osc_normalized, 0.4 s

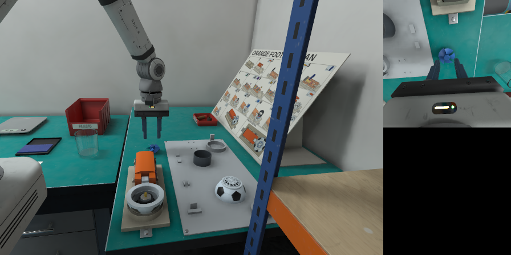R 357 -375 64, 0 0 -100, 0 100 0, 36. Base. Camera -334 -360 359, 91 -20 -36, -20 -98 5

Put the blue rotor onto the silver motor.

[0.004, 0.001, -0.026, 0.000, 0.000, 0.000, 0.35, 0.000, 0.000, 0.000]
